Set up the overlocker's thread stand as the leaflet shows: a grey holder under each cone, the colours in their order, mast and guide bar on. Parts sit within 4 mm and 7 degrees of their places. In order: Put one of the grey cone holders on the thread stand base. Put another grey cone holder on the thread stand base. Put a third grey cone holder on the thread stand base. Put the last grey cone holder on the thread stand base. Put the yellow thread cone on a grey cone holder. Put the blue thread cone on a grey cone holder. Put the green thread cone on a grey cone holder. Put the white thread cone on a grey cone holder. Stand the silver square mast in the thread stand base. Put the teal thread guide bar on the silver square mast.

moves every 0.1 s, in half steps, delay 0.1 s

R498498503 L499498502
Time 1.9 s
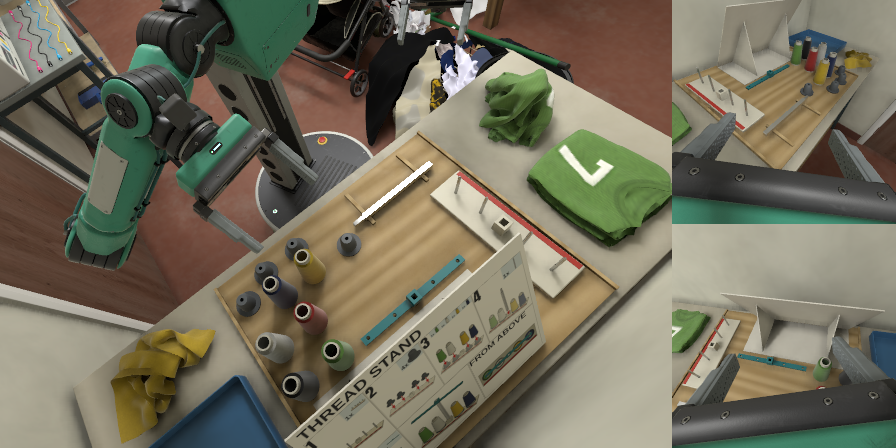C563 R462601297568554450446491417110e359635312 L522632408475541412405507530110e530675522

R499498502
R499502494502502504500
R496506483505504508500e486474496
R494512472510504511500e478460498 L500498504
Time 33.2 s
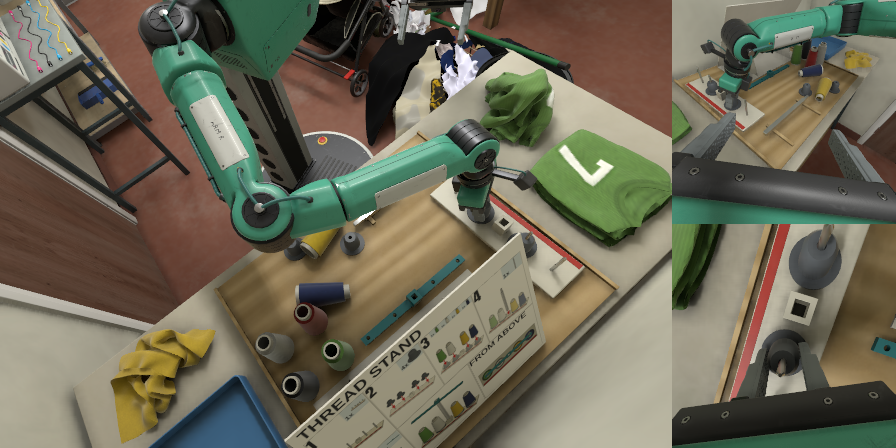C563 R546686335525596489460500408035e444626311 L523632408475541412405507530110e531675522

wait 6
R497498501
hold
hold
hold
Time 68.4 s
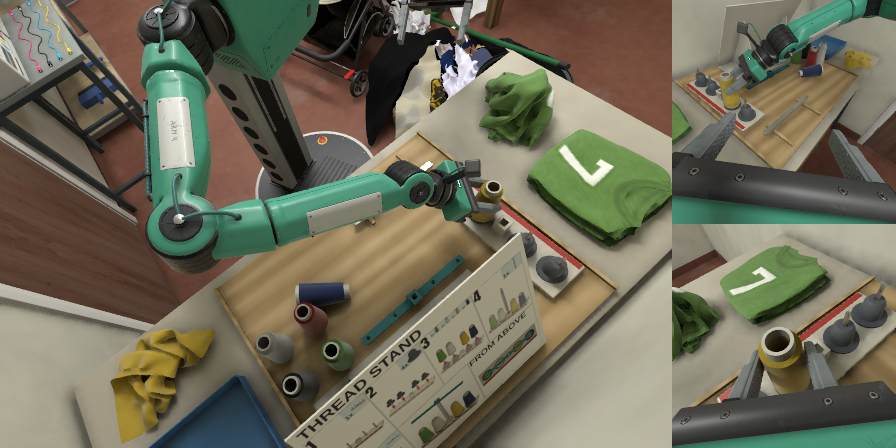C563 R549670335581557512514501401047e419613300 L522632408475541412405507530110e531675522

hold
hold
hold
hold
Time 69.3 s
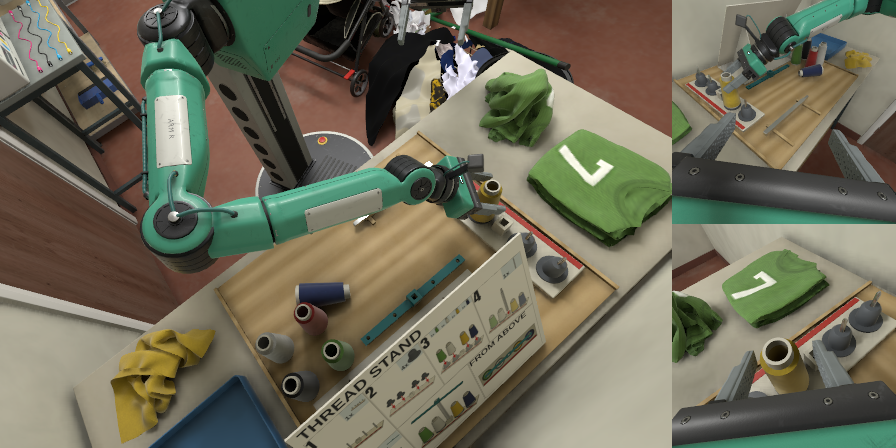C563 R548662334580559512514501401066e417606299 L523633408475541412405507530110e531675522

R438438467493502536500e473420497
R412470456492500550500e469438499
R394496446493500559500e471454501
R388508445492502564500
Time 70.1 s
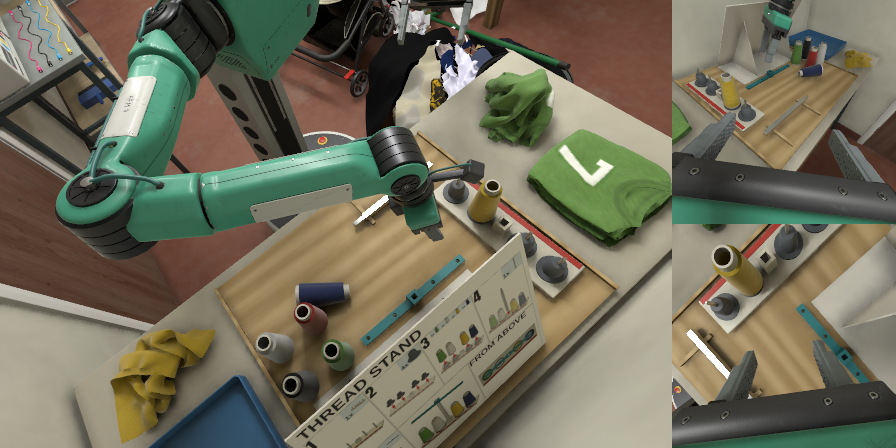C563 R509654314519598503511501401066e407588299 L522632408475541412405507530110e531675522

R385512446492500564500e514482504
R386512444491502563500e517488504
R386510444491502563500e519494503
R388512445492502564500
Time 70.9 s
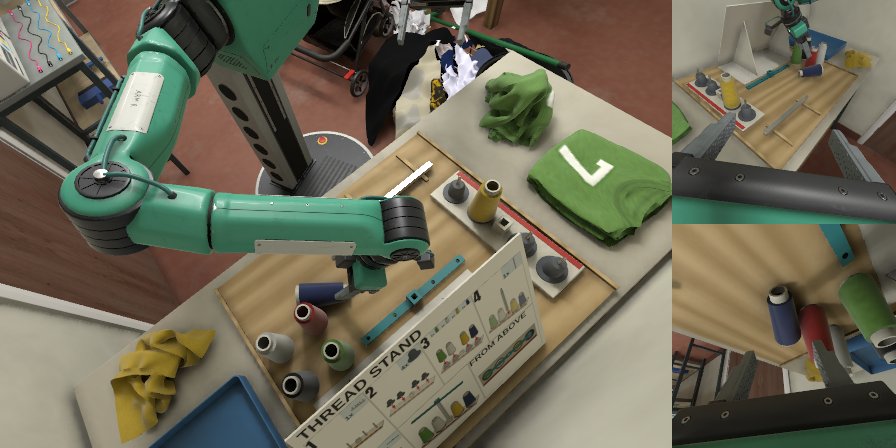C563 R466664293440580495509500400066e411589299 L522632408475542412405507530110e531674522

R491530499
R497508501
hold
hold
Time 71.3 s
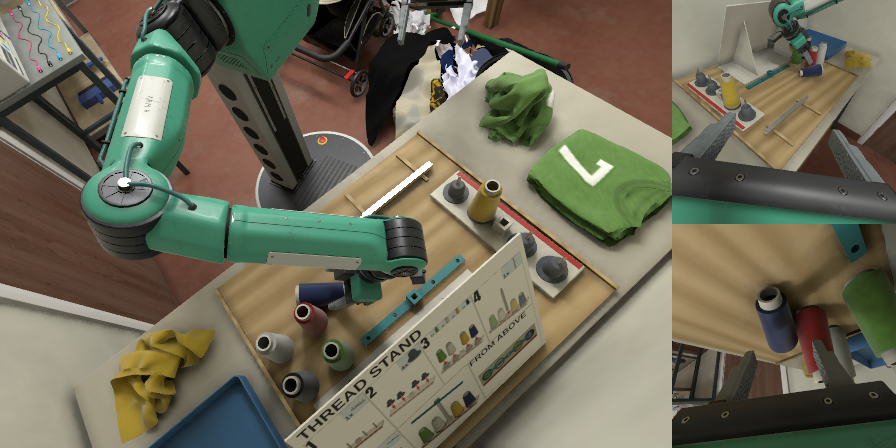C563 R464670292437578495509500400066e413591299 L522632408475542412405507530110e531674522

R494516506
R487534509500498500500
R482548510
R482552510e510518499
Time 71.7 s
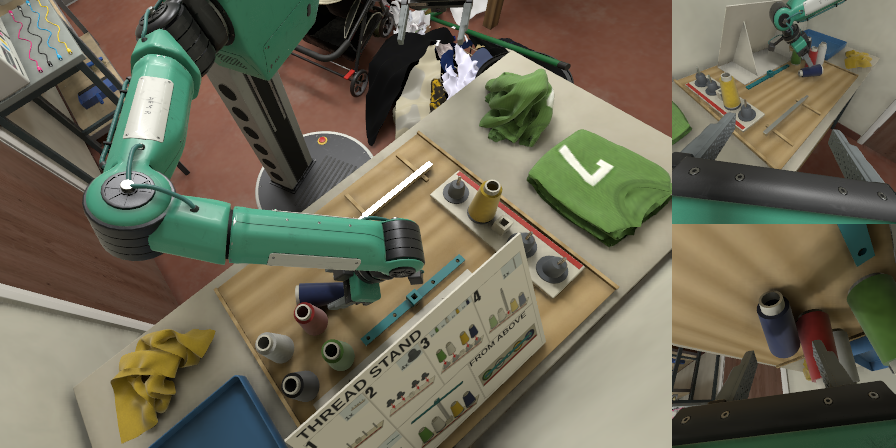C563 R462675293437578494510500400066e412593299 L522633408475542412405507530110e531674522

R484550506
R489544502
R492534502
R496522502
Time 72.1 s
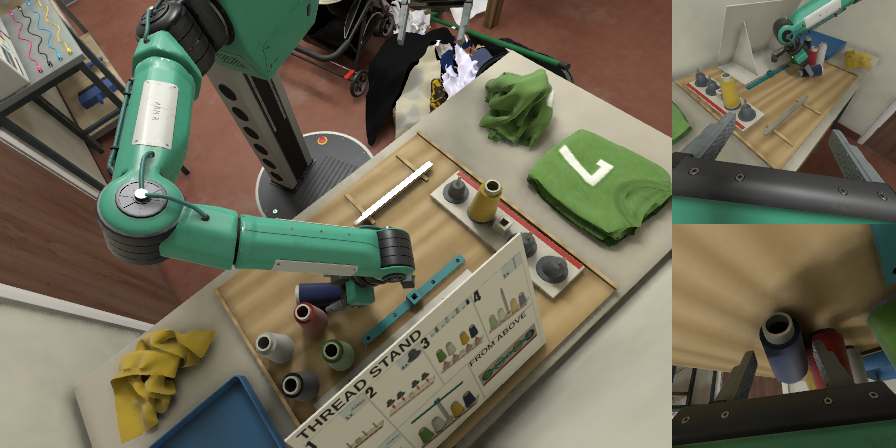C563 R460686293437577494509500400066e413597299 L522633408475542412405507530110e530674522

R499510502
R501502503
hold
hold
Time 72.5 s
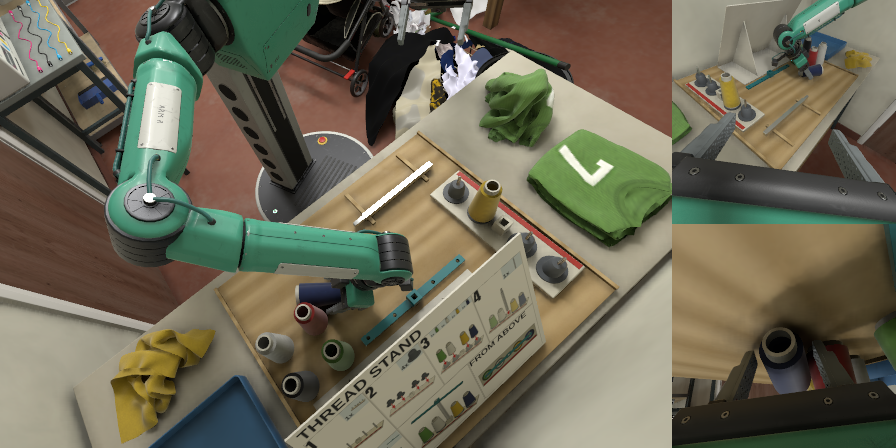C563 R459689293437578494510500400066e414598299 L522632408475542412405507530110e530674522

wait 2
R499496502499500502460
R499496502499500502460
R499498502500500500460
R499498502500500500490
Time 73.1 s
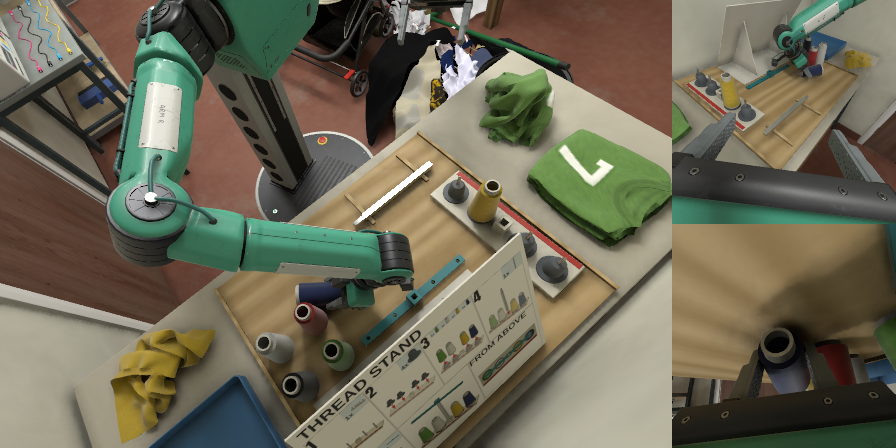C563 R460688293437577494510500400046e414598299 L522632408475542412405507530110e530674522

R499498502500500500490
R499498502498500499490
hold
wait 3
R497476512
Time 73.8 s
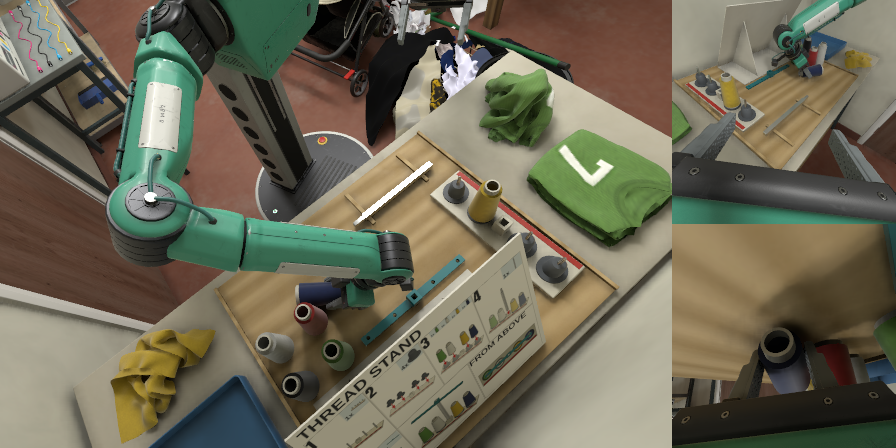C563 R460688293437577494509500400046e414598299 L522632408475542412405507530110e530674522

R500452526501500498500
R517434540501500487500
R537430550503500476500
R560438558505500463500e480472501
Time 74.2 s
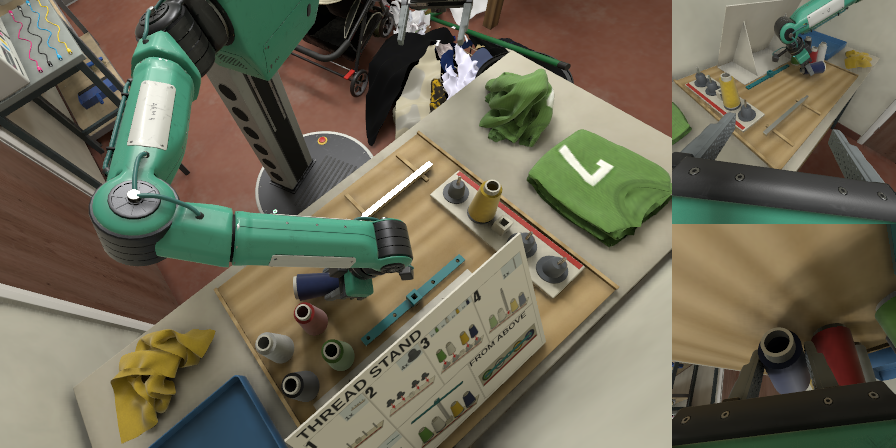C563 R461680298440580494510500400046e410594298 L522632408475542412405507530110e530674522

R578452560506500454500e483480501
R588458559507500448500e487484501
R590458560507500445500e486490500
R590458560507500445500
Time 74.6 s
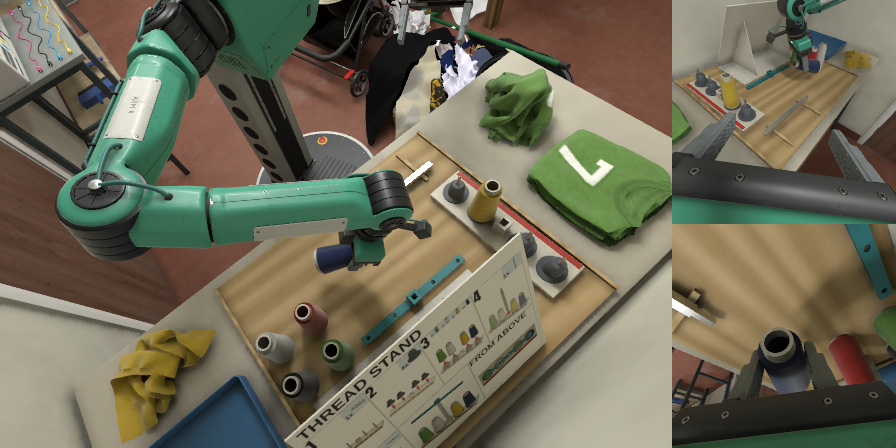C563 R479668311473596497510500401046e405589299 L523632408475541412405507530110e530674522

R592456561507500445500
R592456561507500445500
R592456561507500445500
R592456561507500445500e504500500
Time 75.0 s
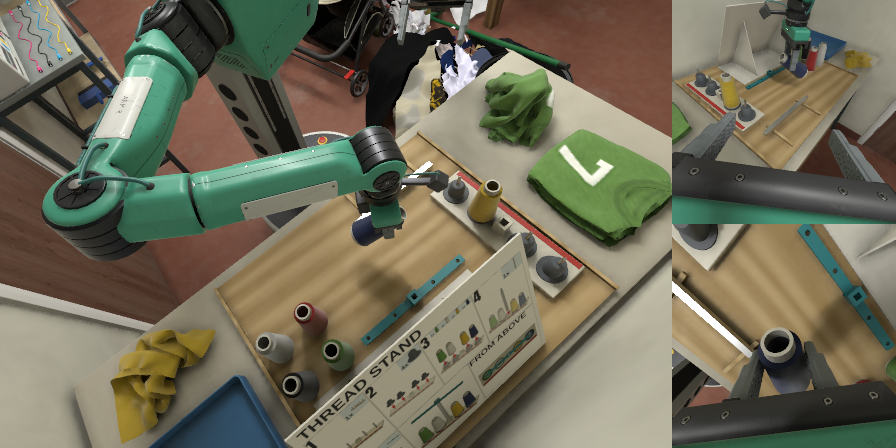C563 R499659323513599501510500401046e403589298 L522633408475542412405507530110e530674522

R592454561508500443500e509502501
R593452562508500443500e514508500
R592454561508500443500e523512501
R592454561506500442500
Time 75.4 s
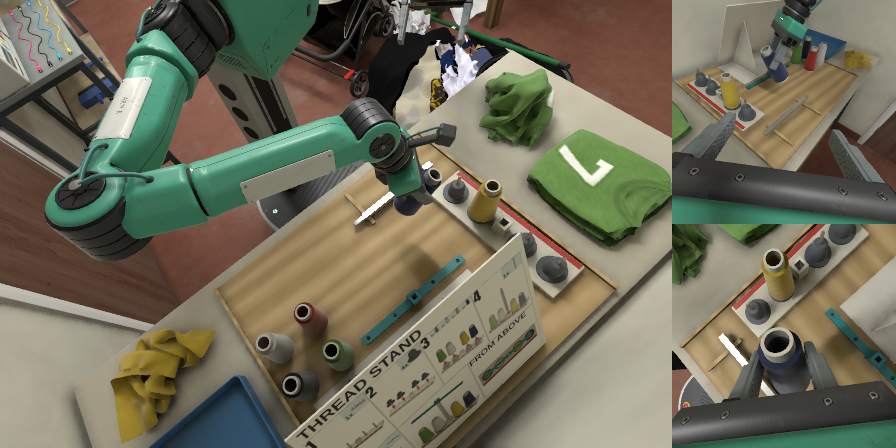C563 R519650336551586506510500401046e405590298 L522632408475542412405507530110e531675522

R585454559507500445500
R569462551505500456500
R550472537504500467500
R525484521503500481500
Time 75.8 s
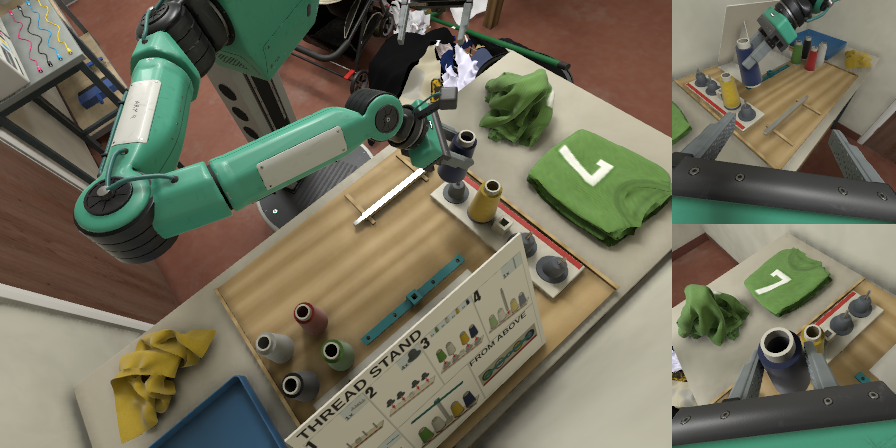C563 R535641347578562508510500401046e412595298 L523632408475542412405507530110e531675522

R506494509
hold
hold
R501520503500498500500e509504501
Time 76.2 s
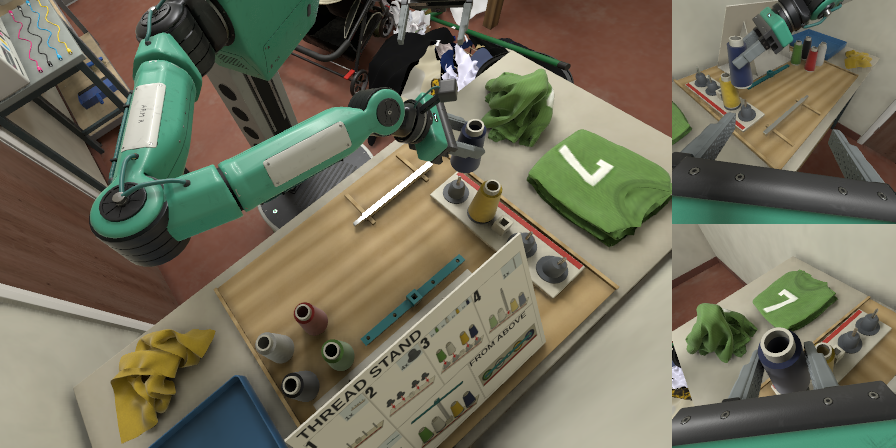C563 R537640348581558509510501401046e412597298 L522632408475541412405507530110e531675522

R501542503502498501500e509516501 Le498502499
R501556503e512530500
R499564502e509538501 Le503504495
R496562502e509538501 Le505502496
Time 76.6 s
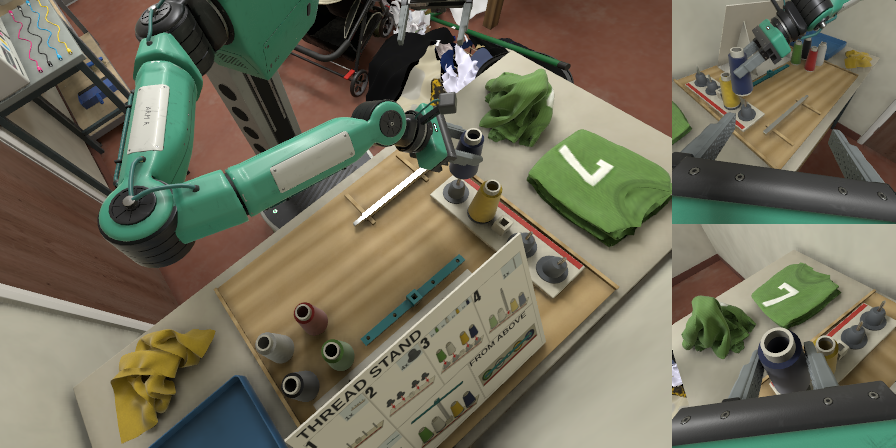C563 R538649348581558510511502401046e414602298 L523632408475541412405507530110e530674522

R496564502e504542500
R499550502e506534502
R498546503e508528503
R498538503e506520502
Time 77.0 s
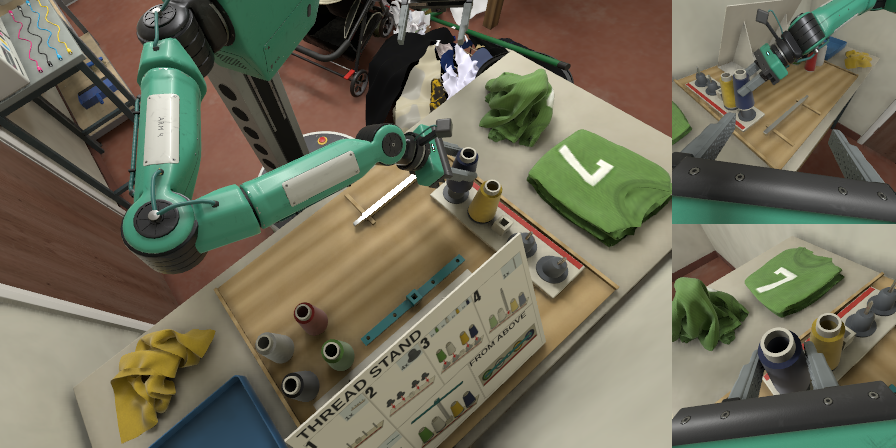C563 R538662348581558510511502401046e415609299 L523632408475542412405507530110e531675522

R499532502
R499524502
R498516503
hold
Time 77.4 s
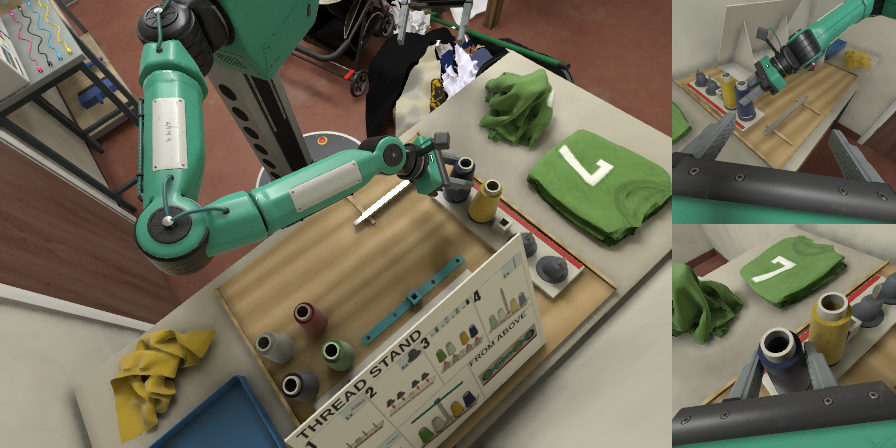C563 R538669348581558510511501401046e415613299 L523633408475542412405507530110e530675522

R497500501
hold
hold
R499498502500500500514
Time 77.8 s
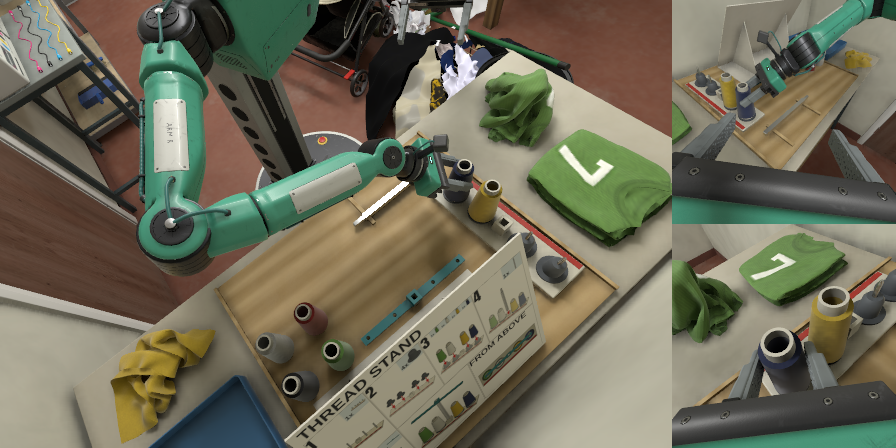C563 R538670348581558510511501401046e415613299 L522632408475541412405507530110e530675522

hold
hold
hold
hold
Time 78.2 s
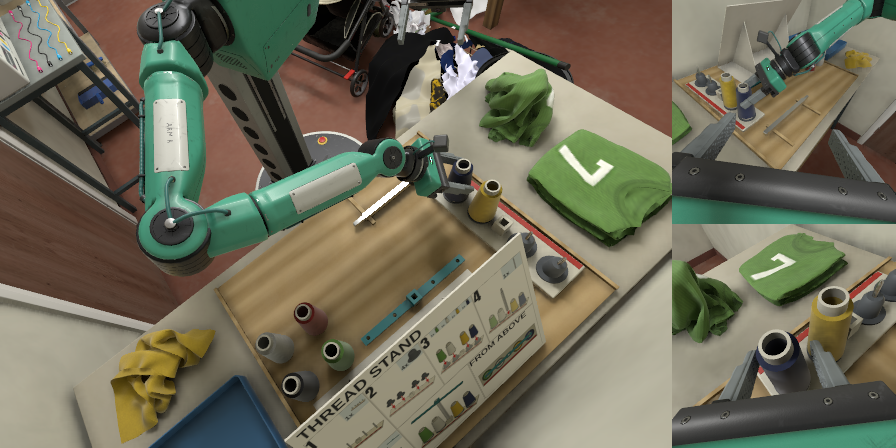C563 R538670348581558510511502401060e415613299 L523632408475541412405507530110e530675522

hold
R499468502
R497438498500502500500
R486416484499506502500e484444495
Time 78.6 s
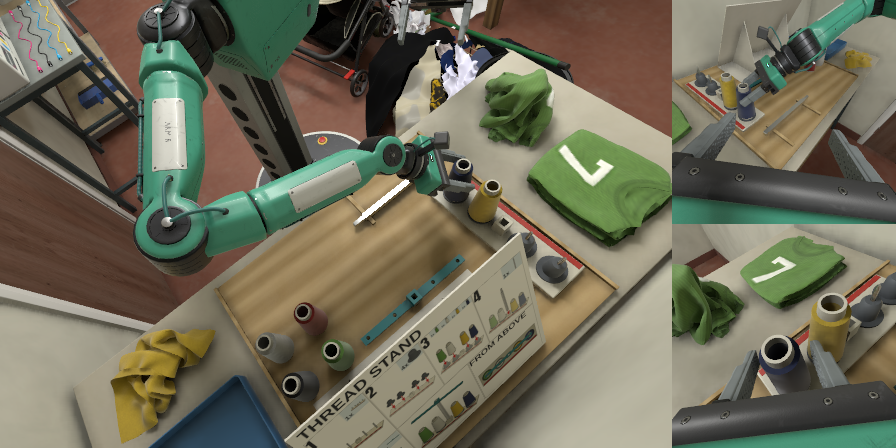C563 R538664348581558509510502401060e414610299 L523633408475541412405507530110e530675522

R472414466498512506500e468438494 Le501498498
R452434441500522512500e449450494 Le501498498
R436466421499530516500e437470495
R430488410501532517500e435484498
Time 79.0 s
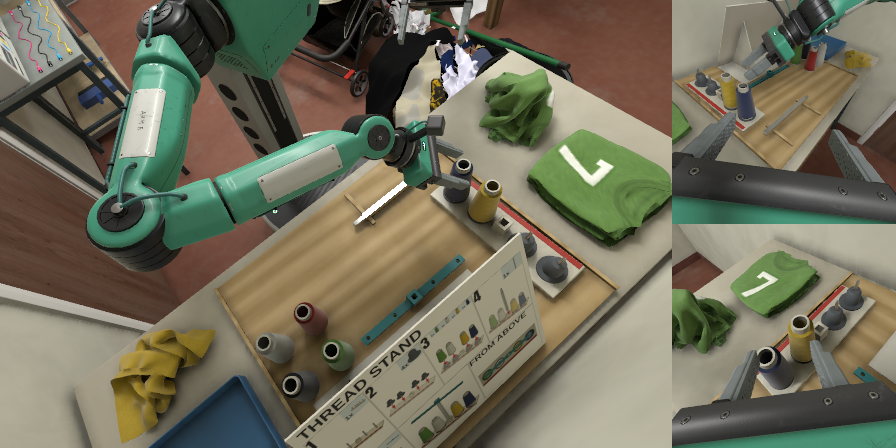C563 R528650336577564497495501400060e403600298 L522632408475541412405507530110e531675522

R426500408501534517500e433490500
R425506407503534518500
R423508408503534518500
R425506409503534518500
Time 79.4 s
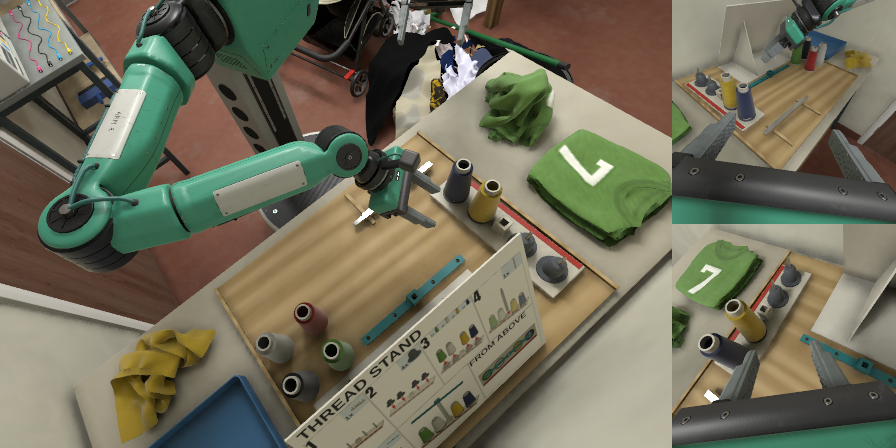C563 R512651316565573481471502404060e388599298 L522632408475541412405507530110e530675522

R425506409505536518500
R425508409505536518500e452500508
R422508410508534517500e456500510
R424508411508534517500e459500509
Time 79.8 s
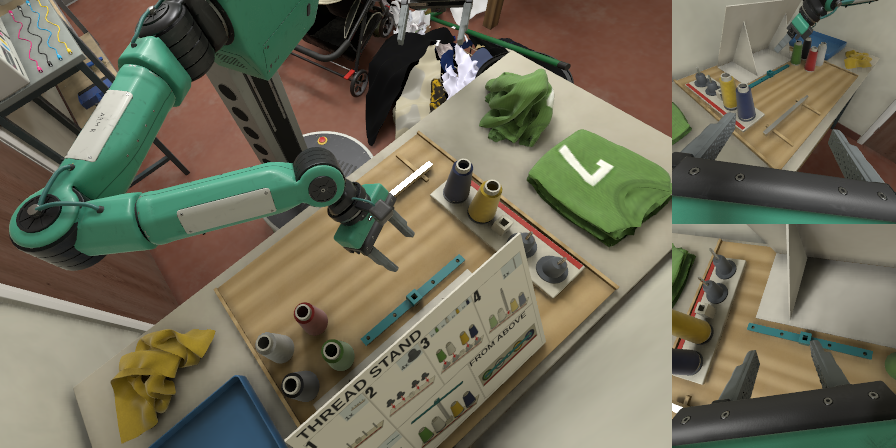C563 R495653297549582471447501415060e376599300 L522632408475541412405507530110e530674522

R424510411509534515500e466504509
R425510414509534515500e469504508
R424510415510534514500e476502508
R424510415511534512500
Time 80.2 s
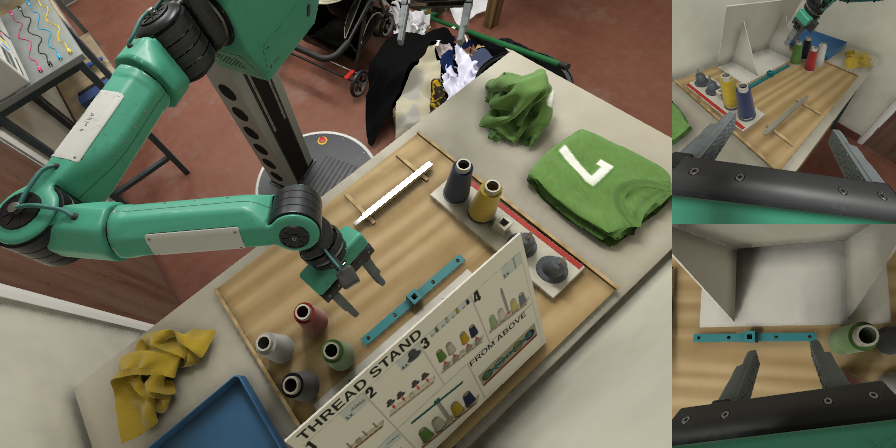C563 R479656277532589467427501431060e368600302 L522632408475542412405507530110e531675522

R427510418511534512500
R439508432510528511500
R456504453507520507500
R477500476504512505500
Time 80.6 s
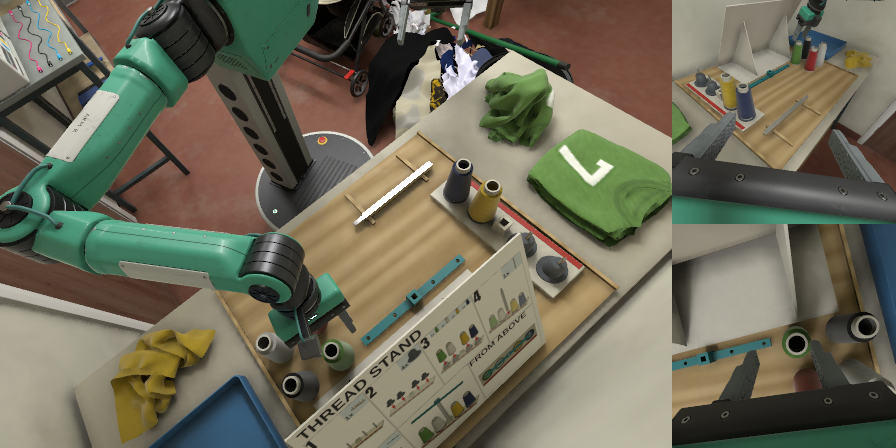C563 R466658263519593470415501447060e365601304 L522632408475542412405507530110e531675522

hold
hold
hold
hold
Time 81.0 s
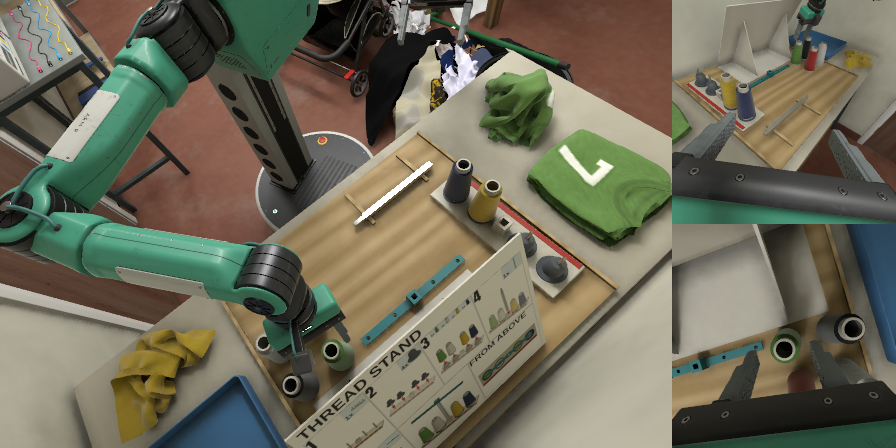C563 R465658261517594470414500449060e365601303 L522632408475542412405507530110e530675522

hold
hold
R500496504
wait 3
R499522502498500499510
R500548500
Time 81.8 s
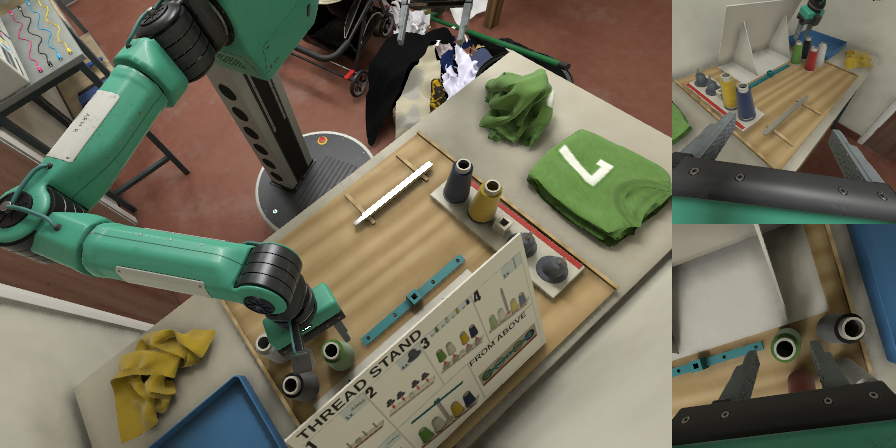C563 R465660262518593469414500449068e365601303 L522632408475542412405507530110e531675522

R501562498500500500500
R502562497
R501552498
R500534500
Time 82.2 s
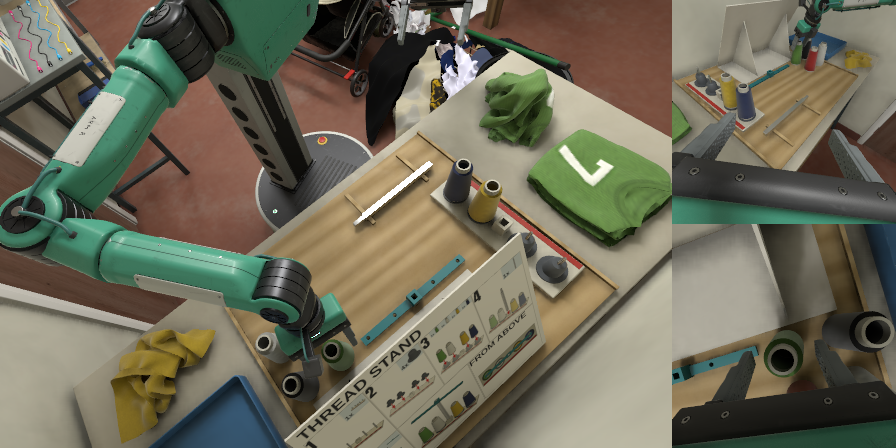C563 R465673260517594469414500449070e368603303 L522633408475542412405507530110e531675522

R501514503
hold
hold
hold
R499496502500500500460
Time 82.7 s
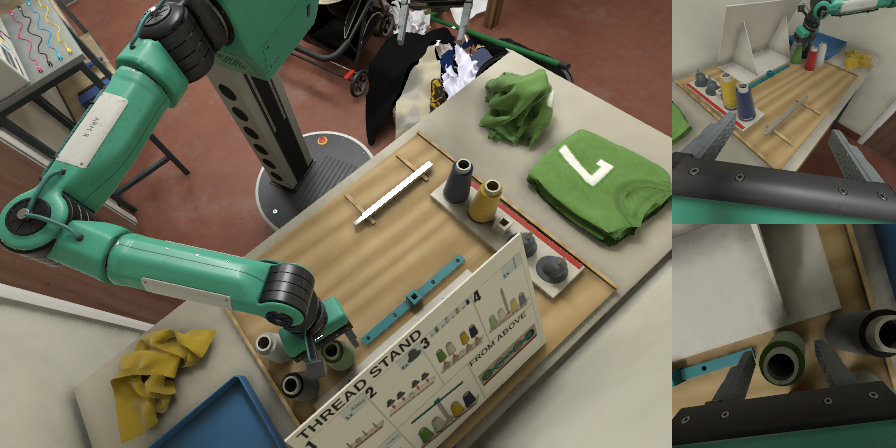C563 R465676260518594469414500449070e368603302 L522632408475542412405507530110e531675522

R499498502500500500460
R498498503500500500460
R498496503500500500460
R499496502500500500490
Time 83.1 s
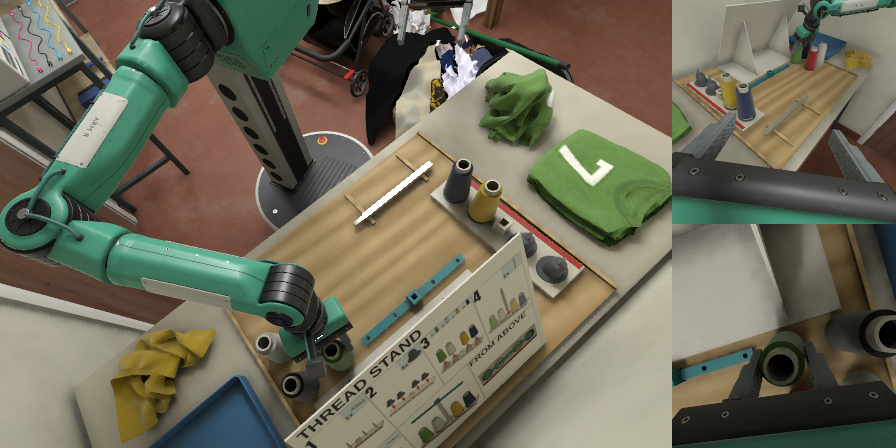C563 R465676260518594470414500449046e368603302 L522633408475542412405507530110e531675522

R501496503500500500490
R501496503500500500490
hold
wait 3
R501468503
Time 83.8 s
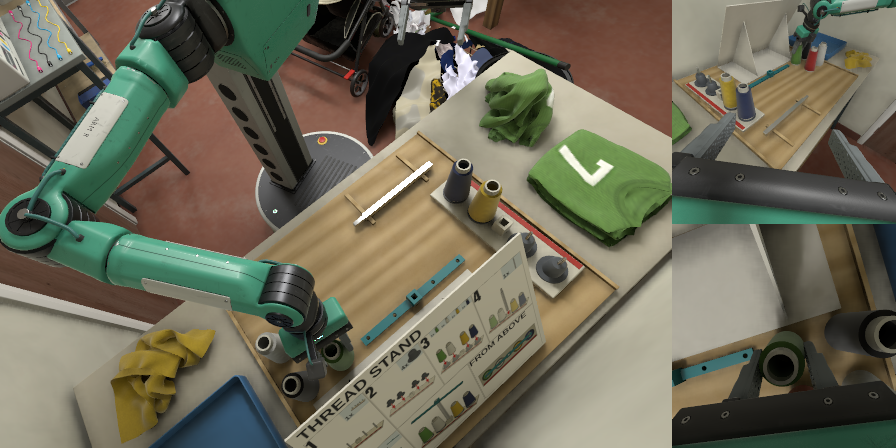C563 R465676260518594470414500449046e368603302 L522632408475542412405507530110e531675522

R501436503
R498408503
R498394503
R499386502e499482502
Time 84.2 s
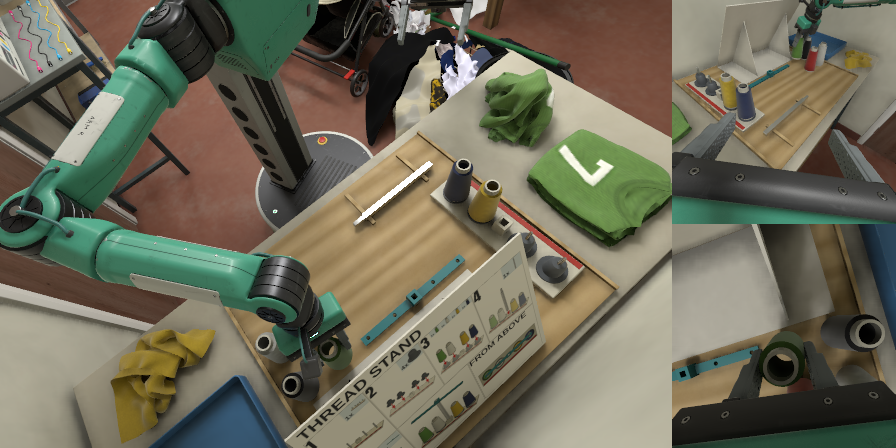C563 R465661260518594470414500449046e366602303 L522632408475542412405507530110e530675522

R502384501e507476500
R502384501
R502386504
R507386504
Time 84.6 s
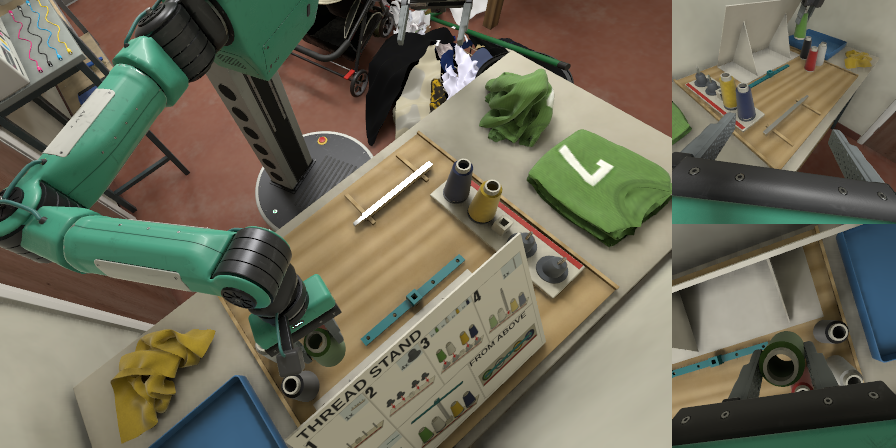C563 R465637260518594470414500449046e367597303 L522633408475542412405507530110e531675522

R513386506
R526390512
R540396519497498501500
R559412526e566450493
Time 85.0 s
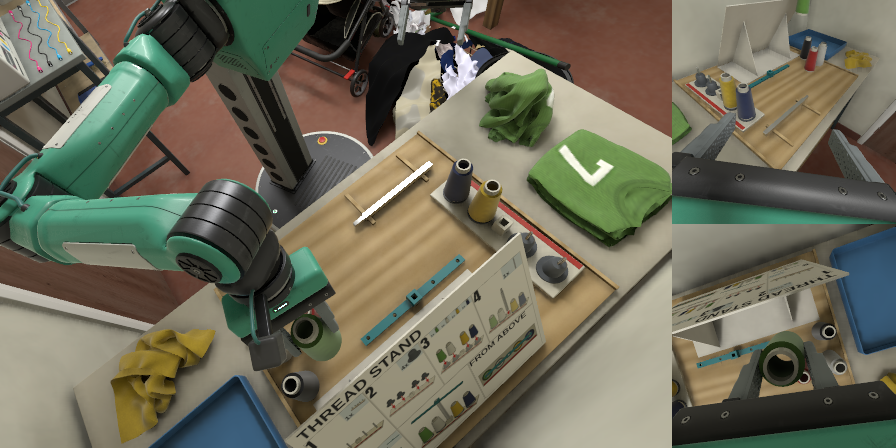C563 R470614262518594470414500449046e376591301 L522632408475542412405507530110e531675522

R578430534
R591456539500498500500
R599478542
R603490542498498499500
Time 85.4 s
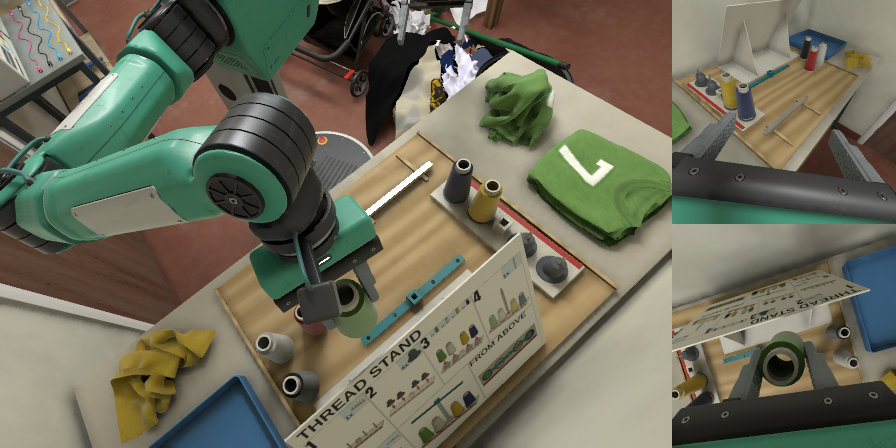C563 R487601269518594470415500448046e394581300 L523633408475542412405507530110e531675522

R603492542498498499500
R603494542498496499500
R605494544
R604494541500498500500
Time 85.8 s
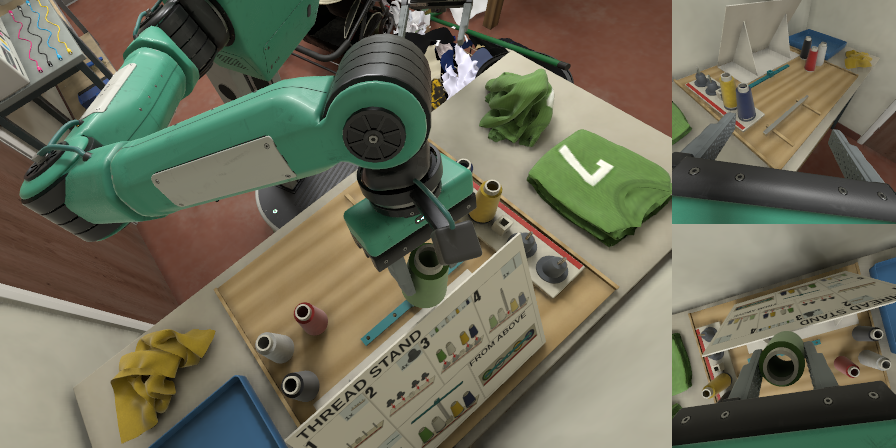C563 R510600277518594470416499446046e414577302 L522633408475542412405507530110e531675522

R604494541500498500500e602478530
R604496541498496499500e601480536
R603496542
R603498540498498499500
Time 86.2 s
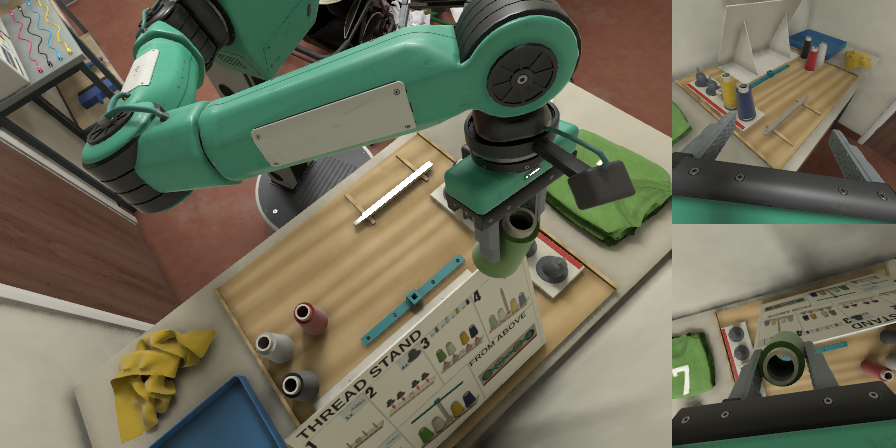C563 R533600285519594471417499444046e436573309 L523633408475542412405507530110e531675522

R604498538499498497500
R604508538499496497500
R599520538
R590542534498498499500
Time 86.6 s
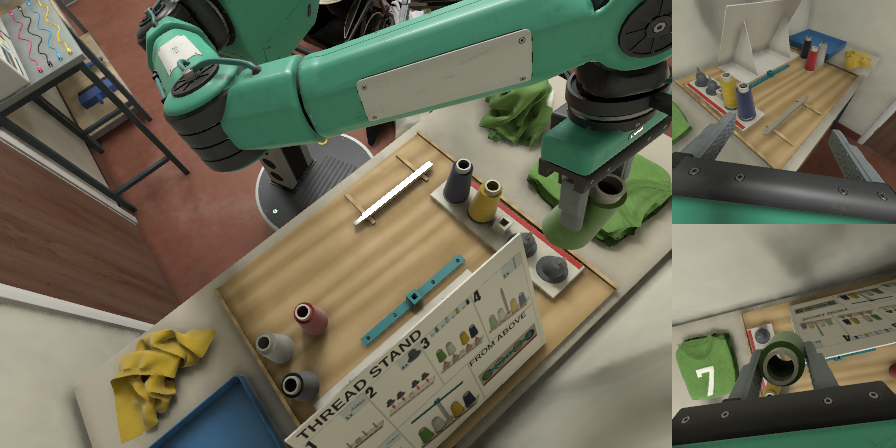C563 R556602293520594472418500443046e458573322 L523633408475542412405507530110e531675522

R576564530498498499500
R558584521
R539596513
R522606507
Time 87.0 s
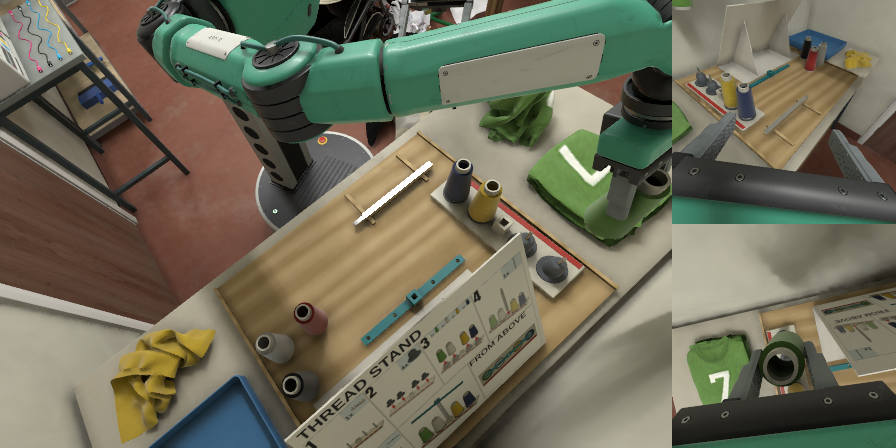C563 R572617299520594471419499442046e470582330 L523633408475541412405507530110e531675522

R508604505500498500500
R501586503
R499564502
R496534502
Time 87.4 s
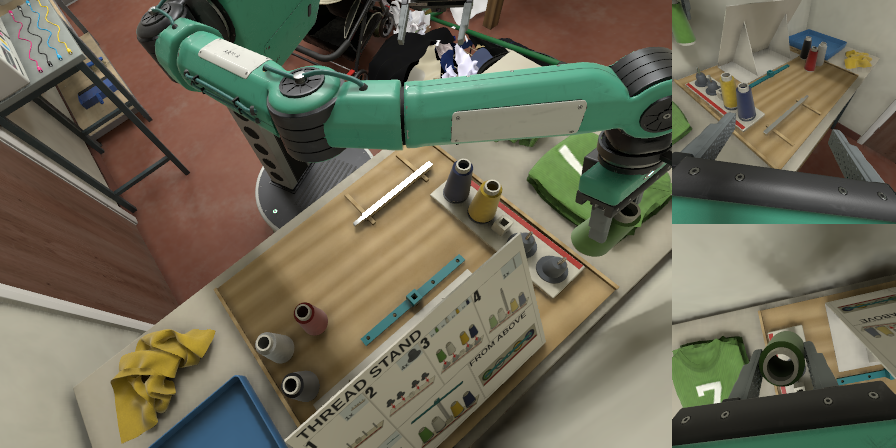C563 R575638299520594471419499441046e471591328 L523633408475541412405507530110e531675522

hold
hold
hold
hold
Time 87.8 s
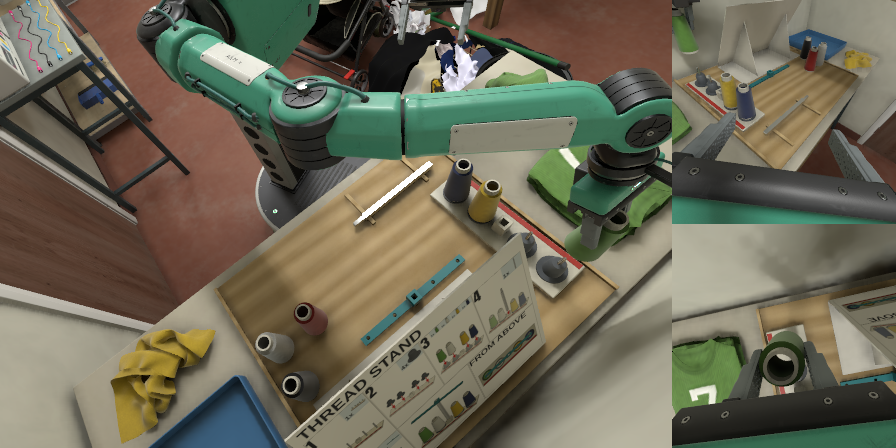C563 R574641299520594471419499441046e471592328 L523633408475541412405507530110e531675522

hold
R496498500
hold
hold
hold
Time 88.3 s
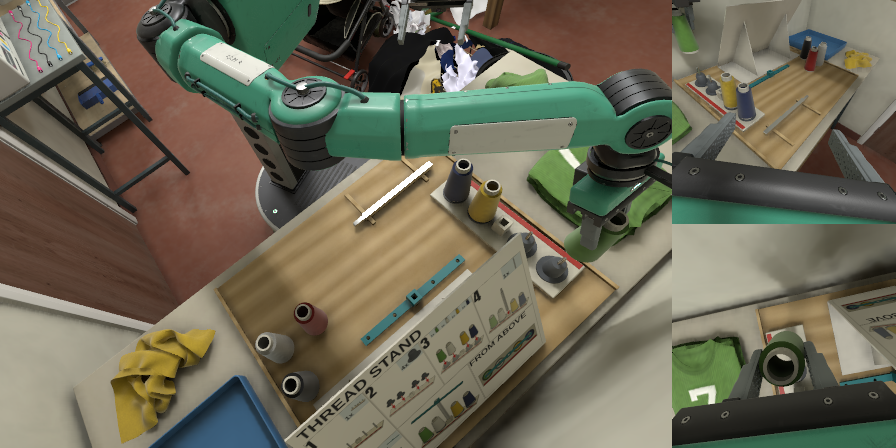C563 R574641299520594471419499441046e470592328 L523633408475541412405507530110e531675522

R493518503501500498500
R491542503
R492560502501500498500
R496564502
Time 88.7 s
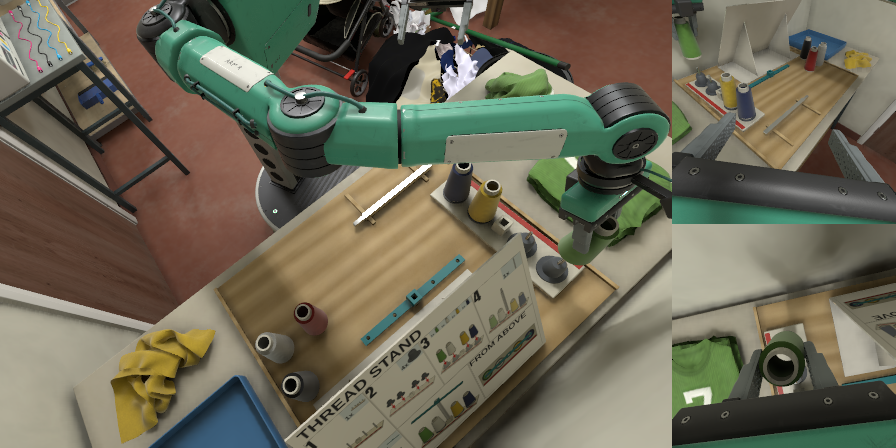C563 R573649299521594472419500441046e469596326 L523632408475541412405507530110e531675522

R497566501
R497562501
R496554502
R496548502
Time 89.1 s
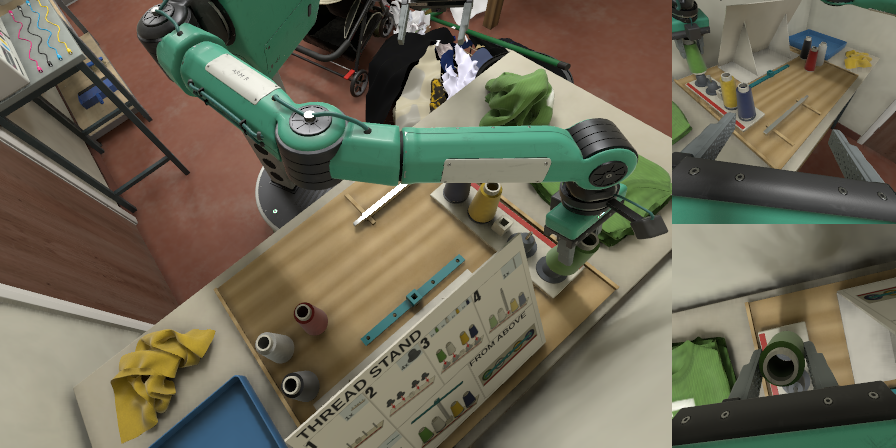C563 R573663299521594472419500442046e469603326 L523633408475541412405507530110e531675522

R497538501
R497532501
R498524503
R498516503
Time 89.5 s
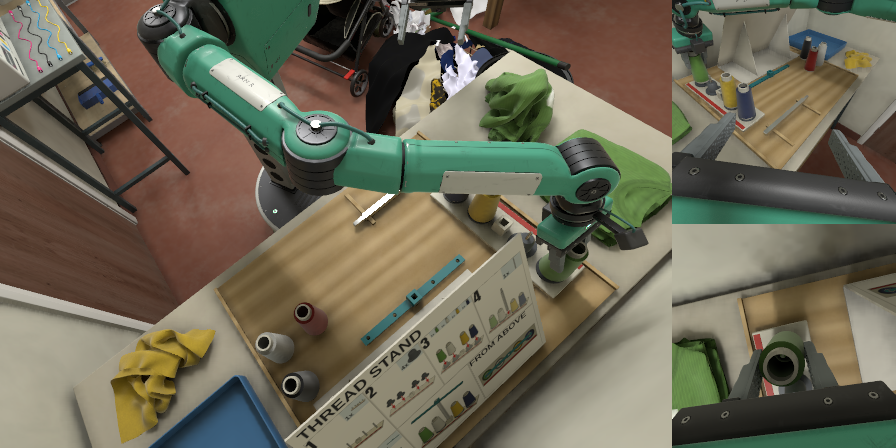C563 R573671299521594472419500442046e470607326 L523633408475541412405507530110e531675522

R496506502
hold
hold
hold
R497502501500500500514
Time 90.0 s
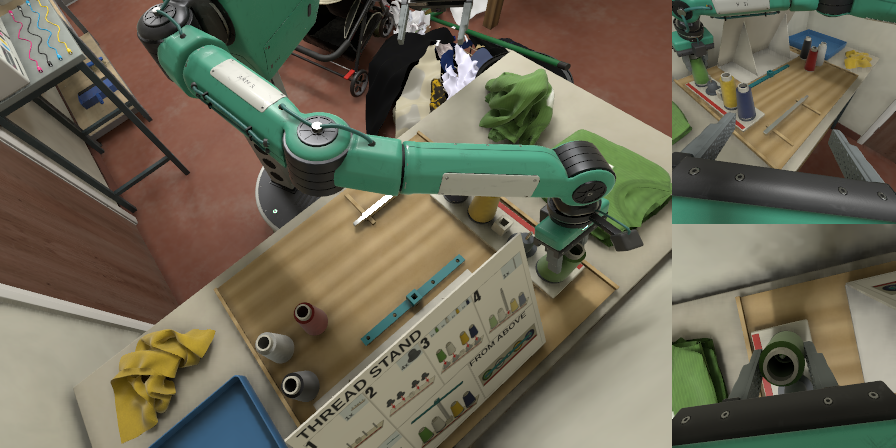C563 R573672299521594472419500442046e470607326 L523632408475541412405507530110e531675522

hold
hold
hold
hold
hold
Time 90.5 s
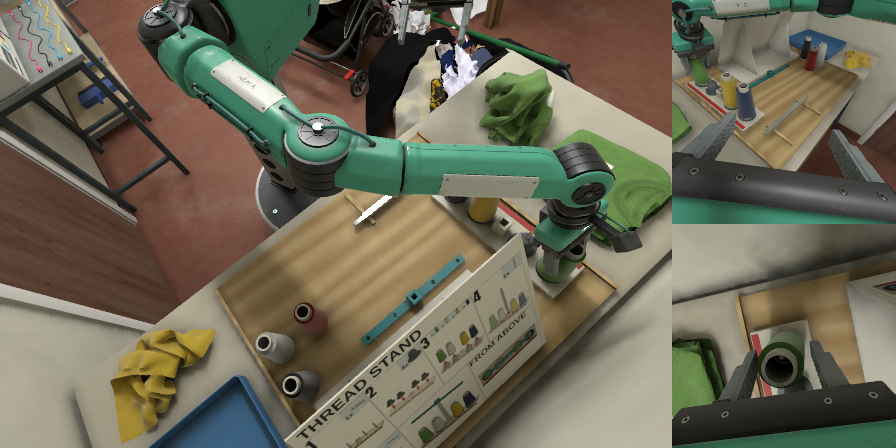C563 R573672299521594472419500442060e470608326 L523632408475541412405507530110e531675522

hold
R497470501
R497440501
R497412501
R496398502
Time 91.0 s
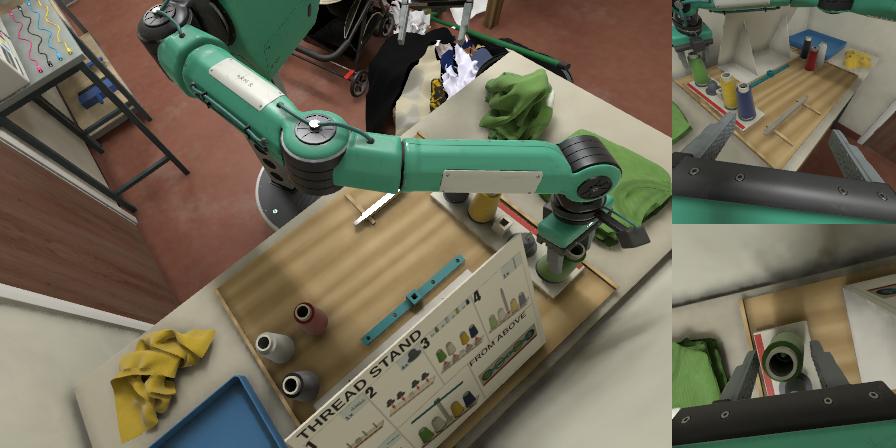C563 R573664299521594472419500441060e469602325 L523633408475541412405507530110e531675522

R496390502
R493390500
R485392498502502501500
R474394495
